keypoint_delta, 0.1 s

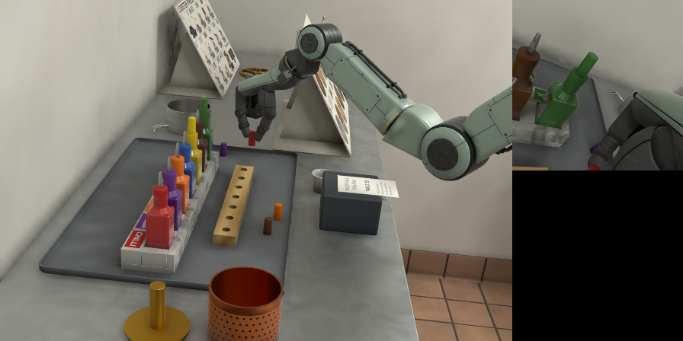R 24 497 1357, -4 100 4, -80 -6 59, 1, tips 19 41 148, 22 69 150, 8 53 83, -13 48 74. Base. Camera 594, 3 40 92, 100 -6 0

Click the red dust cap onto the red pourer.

R479479445498500502505501496t502509497i501491497m500500497r500500498 B500500500
